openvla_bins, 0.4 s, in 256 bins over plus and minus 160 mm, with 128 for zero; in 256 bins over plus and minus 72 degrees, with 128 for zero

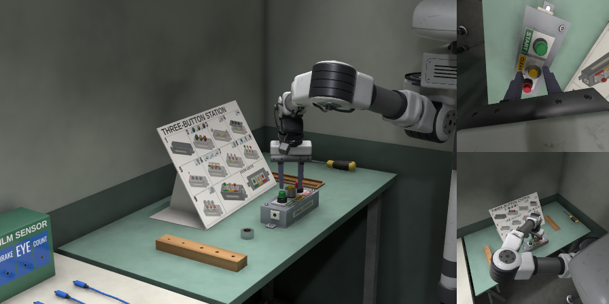R 174 89 1786, 3 94 33, -100 0 8, 40. Camera 675, -1 -96 -28

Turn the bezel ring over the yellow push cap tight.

128 134 130 123 136 131 92
